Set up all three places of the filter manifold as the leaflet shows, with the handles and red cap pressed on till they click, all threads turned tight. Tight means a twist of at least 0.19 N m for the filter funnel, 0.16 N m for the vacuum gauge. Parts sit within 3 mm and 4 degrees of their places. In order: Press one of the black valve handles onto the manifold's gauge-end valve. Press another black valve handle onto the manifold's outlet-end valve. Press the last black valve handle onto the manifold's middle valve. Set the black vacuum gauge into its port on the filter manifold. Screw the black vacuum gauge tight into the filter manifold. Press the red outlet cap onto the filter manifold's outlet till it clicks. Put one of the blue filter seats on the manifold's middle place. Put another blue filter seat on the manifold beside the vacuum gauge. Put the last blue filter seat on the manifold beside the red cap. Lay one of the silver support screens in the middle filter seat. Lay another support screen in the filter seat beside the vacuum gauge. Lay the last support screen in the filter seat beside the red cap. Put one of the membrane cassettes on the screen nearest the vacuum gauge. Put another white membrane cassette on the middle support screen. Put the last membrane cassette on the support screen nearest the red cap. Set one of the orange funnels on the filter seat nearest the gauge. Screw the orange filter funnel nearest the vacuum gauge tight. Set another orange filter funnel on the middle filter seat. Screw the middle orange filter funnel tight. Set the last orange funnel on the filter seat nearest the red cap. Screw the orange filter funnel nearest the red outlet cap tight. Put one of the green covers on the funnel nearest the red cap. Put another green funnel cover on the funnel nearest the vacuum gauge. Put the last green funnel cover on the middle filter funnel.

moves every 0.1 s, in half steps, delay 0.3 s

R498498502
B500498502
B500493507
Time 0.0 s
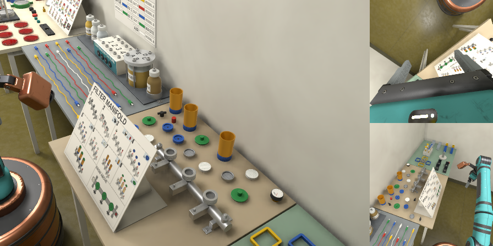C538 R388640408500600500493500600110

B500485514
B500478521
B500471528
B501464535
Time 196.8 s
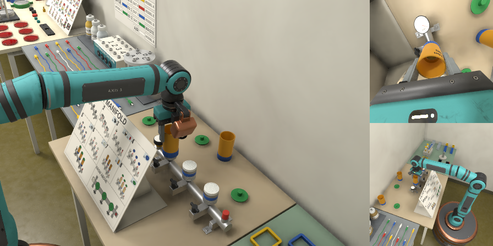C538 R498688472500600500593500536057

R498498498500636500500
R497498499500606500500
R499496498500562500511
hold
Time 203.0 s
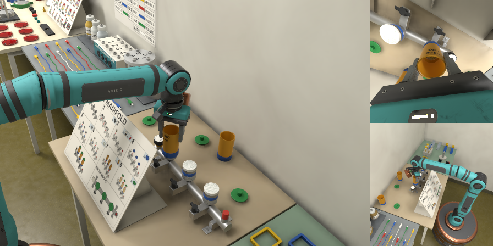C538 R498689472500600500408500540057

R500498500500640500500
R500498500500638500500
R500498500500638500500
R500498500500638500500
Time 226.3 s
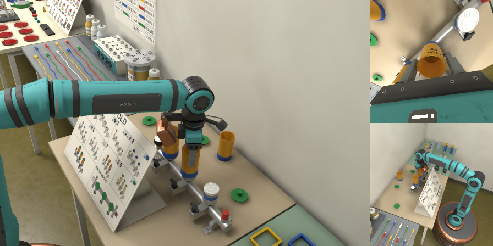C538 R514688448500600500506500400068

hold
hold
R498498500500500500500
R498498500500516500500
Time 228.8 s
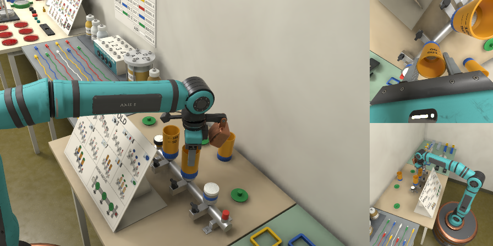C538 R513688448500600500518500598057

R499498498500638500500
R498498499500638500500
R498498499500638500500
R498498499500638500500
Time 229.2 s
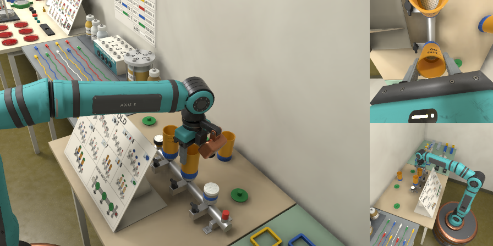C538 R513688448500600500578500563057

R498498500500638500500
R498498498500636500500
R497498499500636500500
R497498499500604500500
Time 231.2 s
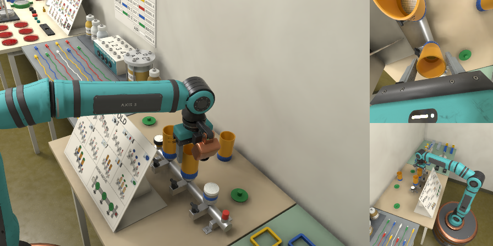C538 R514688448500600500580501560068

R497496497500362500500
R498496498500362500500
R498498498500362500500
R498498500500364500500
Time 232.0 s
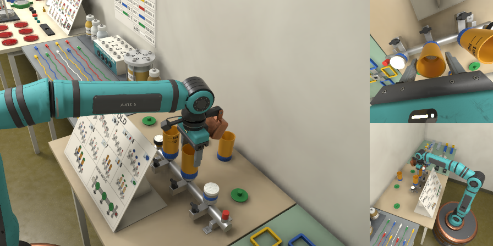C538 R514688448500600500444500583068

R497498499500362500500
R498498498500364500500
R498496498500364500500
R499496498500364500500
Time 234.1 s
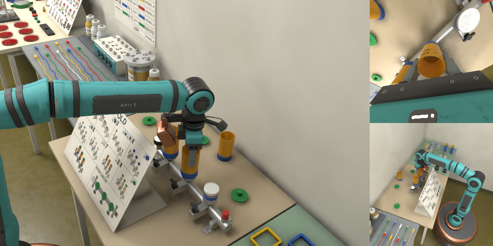C538 R514688448500600500506500400057

R498498500500630500500
R498498499500636500500
R497498499500638500500
R497498500500638500500
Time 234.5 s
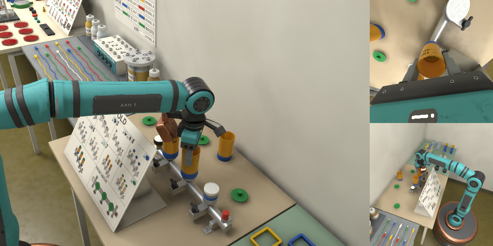C538 R514688448500600500465500406057

R497498500500638500500
R498498499500638500500
R498498499500638500500
R498498500500638500500
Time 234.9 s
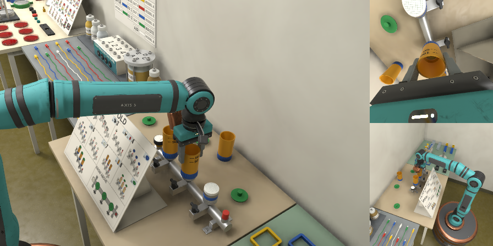C538 R514688448500600500408500460057

R498498500500638500500
R498498501500638500500
R497498499500638500500
R497498500500638500500
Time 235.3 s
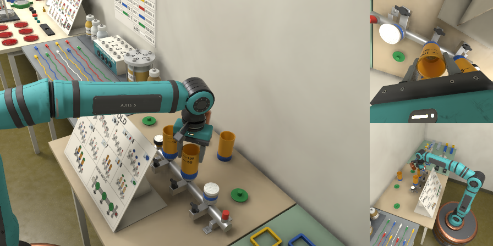C538 R513688448500600500412500548057

R498498499500638500500
R498498499500638500500
R498498499500638500500
R498498500500638500500
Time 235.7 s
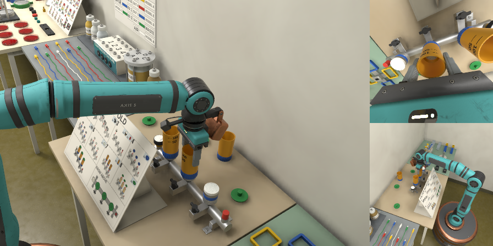C538 R513689448500600500465500594057

R498498500500638500500
R497498499500638500500
R497498499500638500500
R499498499500638500500
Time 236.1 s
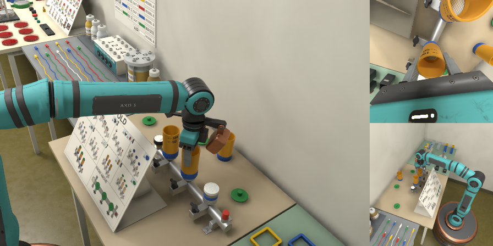C538 R513689448500600500543500590057

R498498499500638500500
R498498499500638500500
R498498500500638500500
R498498500500636500500
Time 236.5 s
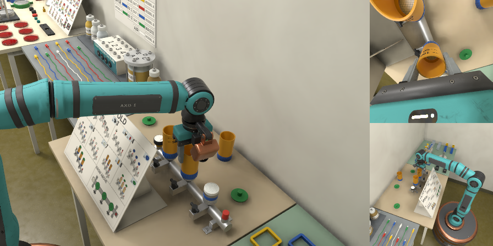C538 R514689448500600500598500521057

R498498498500636500500
R497498499500630500500
R497496499500594500500
R497496500500550500511
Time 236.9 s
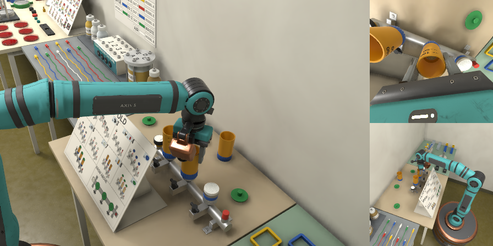C538 R514689448500600500583500444057

hold
hold
hold
R498498496500492500500
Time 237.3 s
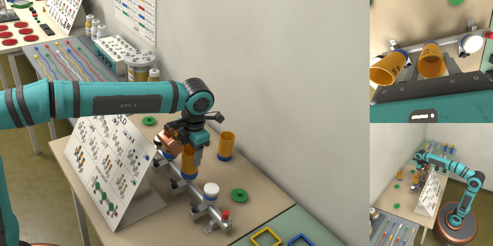C538 R514689448500600500554500416068

R498498496500458500500
R498498499500416500500
R498498499500386500500
R499498499500374500500
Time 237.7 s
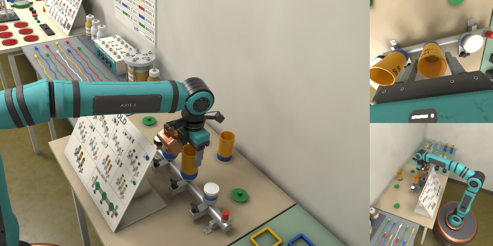C538 R513689448500600500556500417068

R498496497500372500500
R497496499500370500500
R498496499500370500500
R498498500500370500500
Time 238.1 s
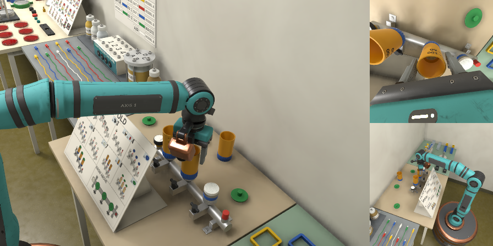C538 R514689448500600500597500476068

R498498498500370500500
R496498499500370500500
R497496498500370500500
R497496497503372500500
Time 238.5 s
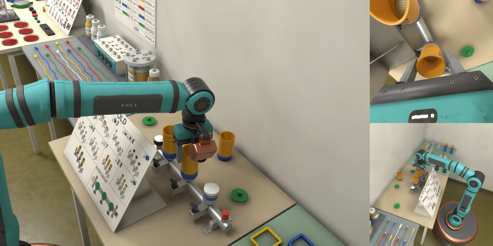C538 R514689448500600500587500550068

R499496498503372500500
R499498498502378499500
R498498499500412500500
R498498498500452500485
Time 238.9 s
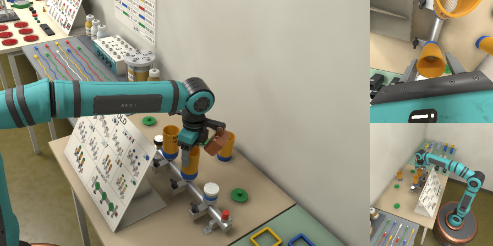C538 R513689448500600500537500593068

R496498498500484500500
R498498500
hold
R498498500500508500495
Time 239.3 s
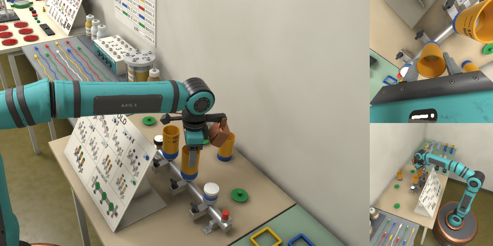C538 R514689448500600500490500600057

R498498500500542500500
R498498500500582498500
R498498500500612498500
R498498500500624500500
R498498499500626500500
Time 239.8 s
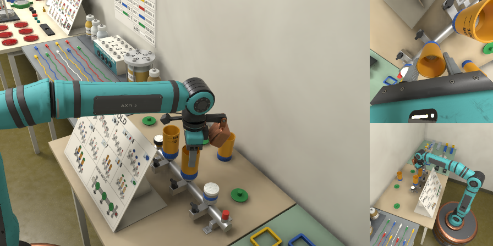C538 R514689448500600500496500600057

R497498499500628500500
R497498500500628500500
R497498500500628500500
R497498501500628500500
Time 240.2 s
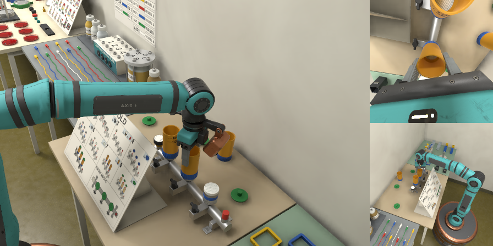C538 R514689448500600500559500580057

R498498499500628500500
R498498500500630500500
R498498500500624500500
R498498498500590500500
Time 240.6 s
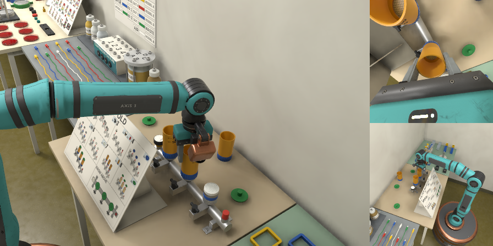C538 R513689448500600500598500519057

R497496499500550500500
hold
hold
hold
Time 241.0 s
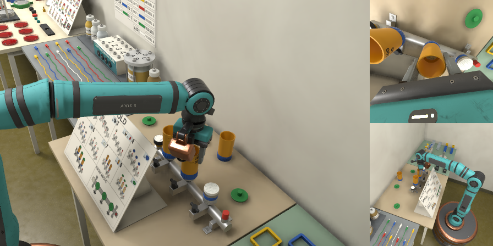C538 R514689448500600500589500454058

hold
R496496498500504500513
hold
hold
hold
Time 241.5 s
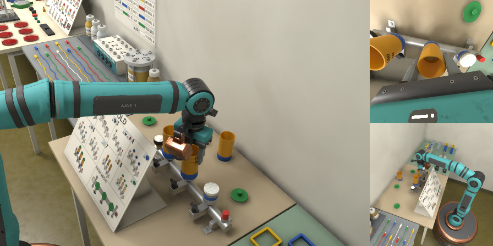C538 R514689448500600500585500447058

R499492498500500500500
R499480498
R497456499
R497426499
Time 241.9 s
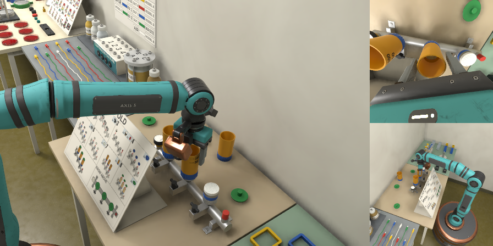C538 R513689448500600500584500446070

R493406512500492500500
R486402533500476500500
R475416561500452500500
R466436589500422500500
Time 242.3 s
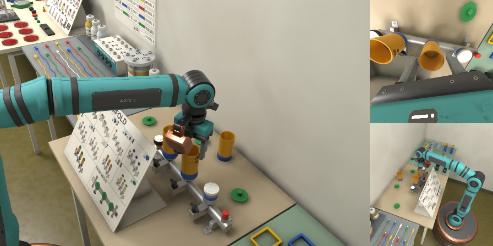C538 R513681448500600500584500446070

R467462602500398500500
R472482603500384500500
R481498592502378500500
R488506582502376500500
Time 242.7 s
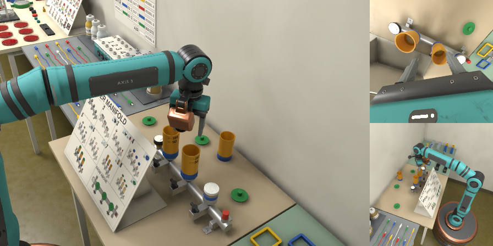C538 R510668459500600500597500475070

R497512573502374500504
R503516565502374501500
R512520557502374501500
R516522550501374501500
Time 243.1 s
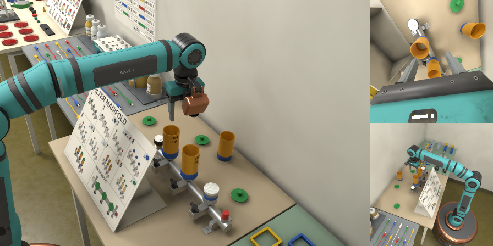C538 R507667475500600500589500545070

R522522543500374500500
R528522540502374499500
R534520534502374499500
R541522531502374500500
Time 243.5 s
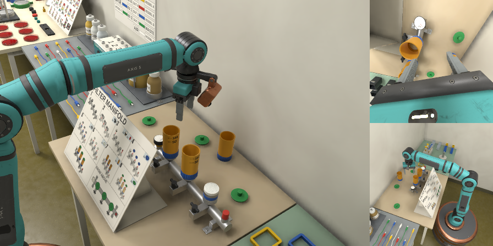C538 R509671485499600500535501594074

R548524525500374500500
R554526520500374500500
R564528515500374500500
R574532509502374501500
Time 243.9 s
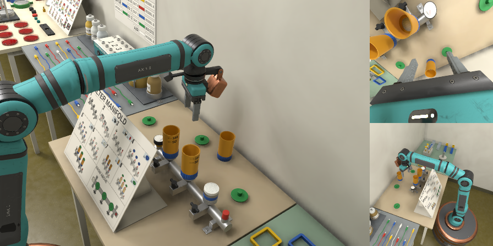C538 R517676492500600500454500589074

R588538503503374500500
R602546495502376499500
R607554489502388499500
R601558485500406500500
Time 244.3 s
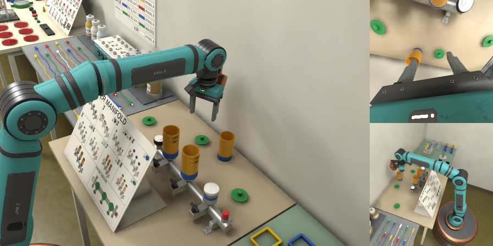C538 R527681494500600499410500543074

R578556486500432500500
R550546489500460498500
R522532493500480498500
hold
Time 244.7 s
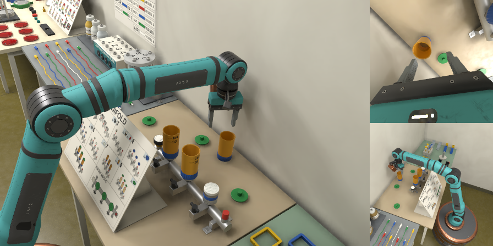C538 R545690492499600500402499481074

R501504498
hold
hold
hold
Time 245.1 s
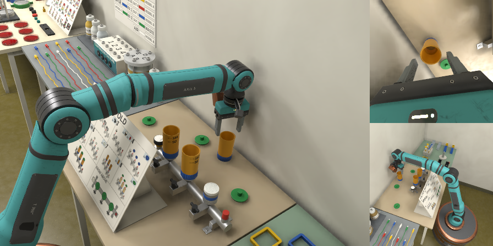C538 R550696491500600500405500468074

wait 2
R499512497
R499528497
R499544497
R499550497
R499548497
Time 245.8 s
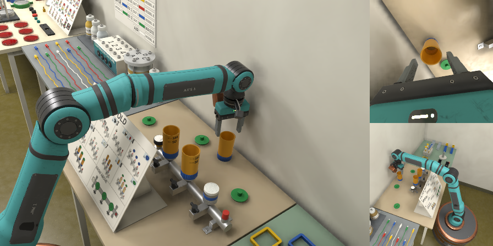C538 R550698491500600500405500469074

R498540499
R498528499
R498516499
hold
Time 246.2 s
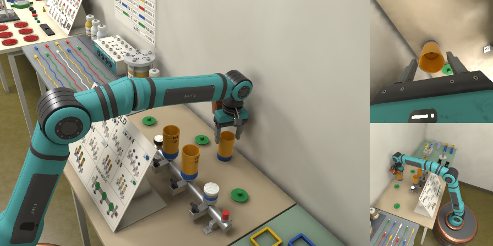C538 R550706491500600500405500469074

hold
hold
R496496499500500500479
hold
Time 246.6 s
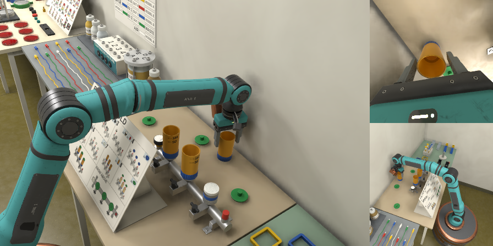C538 R550709491500600500405500469074

hold
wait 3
R499484497
R498466493
R492438474500492500500
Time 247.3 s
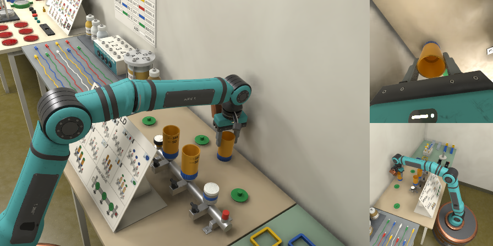C538 R550709491500600500405500469057

R483416448500482500500
R471404412500466500500
R461404383500450500500
R456414361500436500500
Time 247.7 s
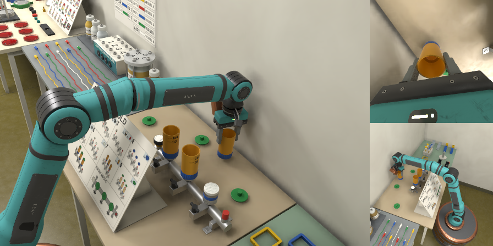C538 R549701488500600500406500465057

R454422353500426500500
R452428348500420500500
R451430347497416500500
R450432344497418500500
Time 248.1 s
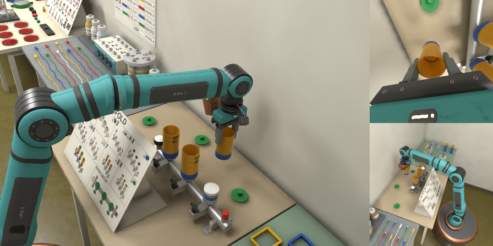C538 R543688470500600501420501440057

R451436348497422500500
R455450360498436501500
R461470380498450501500
R473494416498468501500
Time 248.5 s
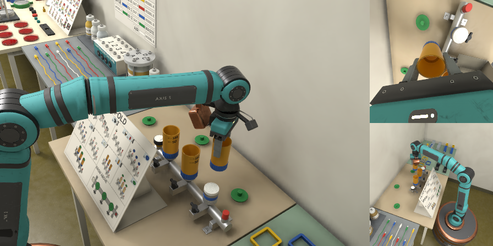C538 R536677444500600500457501410057

R484512448498482500500
R492514477500492500500
R496508490500496500500
hold
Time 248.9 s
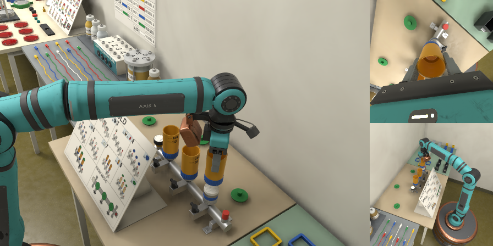C538 R530673426500600500484500401057

hold
hold
hold
hold
R498504498
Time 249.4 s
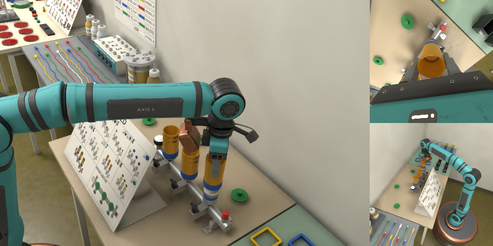C538 R529674424500600500486500401057

R498510498
R498518498
R498520498
R498518498
R498516498
R498518498
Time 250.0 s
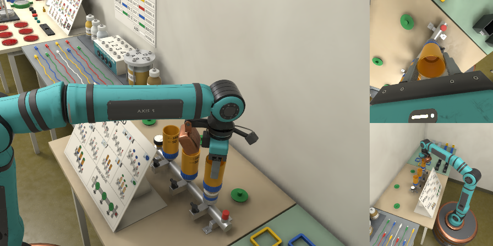C538 R529676424500600500486500401057

R498522498
R496524499
R496524499
R498526498
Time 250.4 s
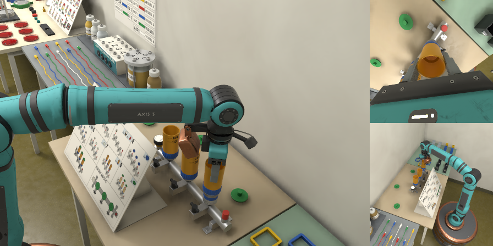C538 R529680424500600500486500401057

R498526498
hold
R498506498
R498500498
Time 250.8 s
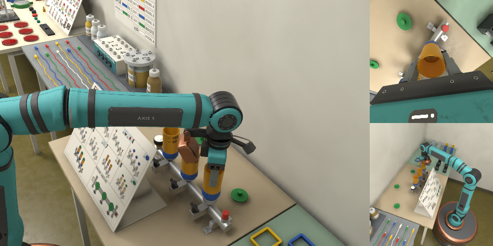C538 R529685424500600500486500401057

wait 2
R498500498500546500500
R498500498500590500500
R498500498500624500500
R499500498500634500500
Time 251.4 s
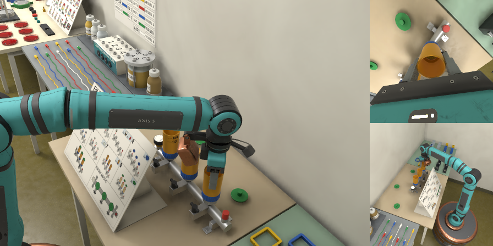C538 R529687424500600500486500401057

R499500498500636500500
R499500499500638500500
R498500499500638500500
R499500497500638500500
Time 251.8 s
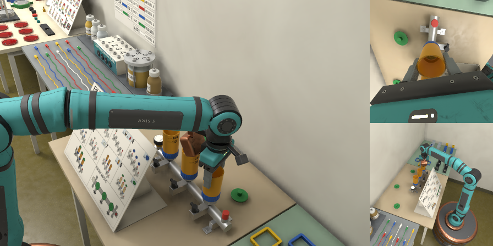C538 R529687424500600500426500433057

R499500498500638500500
R498500498500638500500
R498500498500638500500
R499500498500638500500
